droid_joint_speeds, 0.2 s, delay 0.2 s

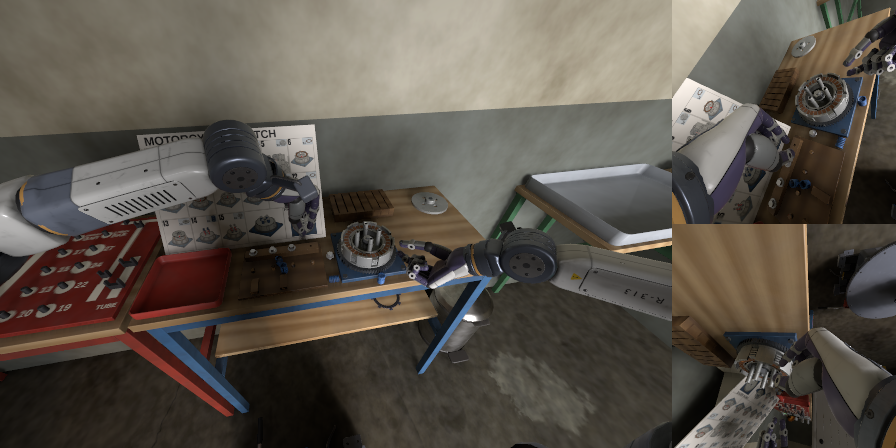R joints 79 91 -94 133 -89 29 -5, 468 -234 910, 71 70 -3, -10 6 -99, 5, tips 15 33 125, 15 61 126, 6 44 74, -10 40 66, -21 39 60. L joints 96 29 -82 109 75 -69 42, 510 -17 977, 0 -1 -100, -74 67 0, 2, tips 15 -34 125, 16 -59 126, 7 -44 74, -10 -40 66, -22 -39 60. Torso joints 586. Base. Camera 133 -15 1307, 75 -13 -65, -18 -98 0

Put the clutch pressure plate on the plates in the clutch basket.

[0.08, 0.04, 0.11, 0.01, 0.17, 0.18, -0.08, 0.77, 0.000, -0.030, 0.000, 0.000, 0.035, 0.000, 0.000, 0.000, 0.000, 0.000, 0.000, 0.000, 0.000, 0.000, 0.000, 0.00, 0.00, 0.00, 0.00, 0.00, 0.00, 0.00, 0.98, 0.000, 0.000, 0.000, 0.000, 0.000, 0.000, 0.000, 0.000, 0.000, 0.000, 0.000, 0.000, 0.000, 0.000, 0.000, 0.000, 0.000, 0.000, 0.00]
